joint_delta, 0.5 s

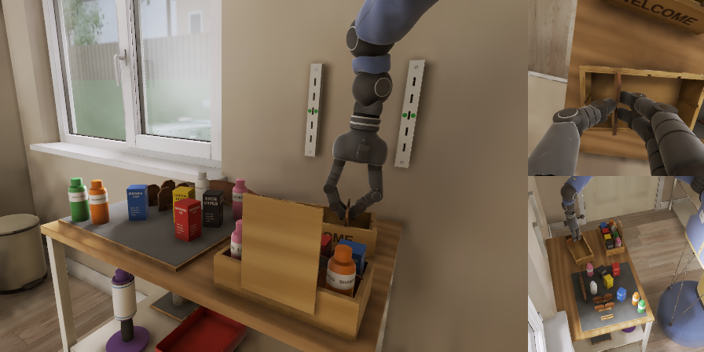R joints 107 46 -125 92 -65 14 33, 811 -387 78, -2 7 -100, -21 98 7, 0, tips 0 -11 176, 15 10 177, -15 10 177. Torso joints 632. Base. Camera 178 -525 300, 85 48 -24, 50 -87 4

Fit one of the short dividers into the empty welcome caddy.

R468506531493491480491500t500522488i500483492m500483492 B500500500
